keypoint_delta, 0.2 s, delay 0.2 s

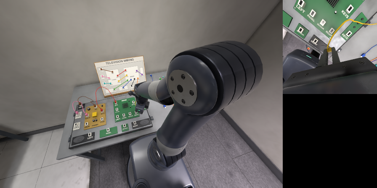R 1 577 317, -2 100 0, 30 0 95, 15. Base. Head -15 51. Camera 722, 0 78 63, 100 0 0

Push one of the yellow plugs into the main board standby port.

R442509504432485509410485483 B500500500 E500500
